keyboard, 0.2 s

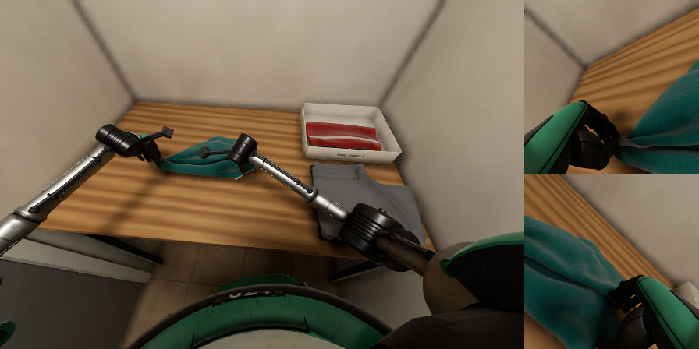R -69 494 418, -1 100 8, -8 -8 99, 47, tips 15 16 124, 21 78 125, 4 78 125, -12 79 122, -28 80 109. L -369 472 415, -4 100 6, 43 7 -90, 0, tips 15 -46 122, 21 -58 126, 5 -55 125, -13 -50 121, -28 -52 109. Base. Head -7 49. Camera 526, 1 81 59, 100 -1 0

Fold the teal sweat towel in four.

R> a3 f4 x1
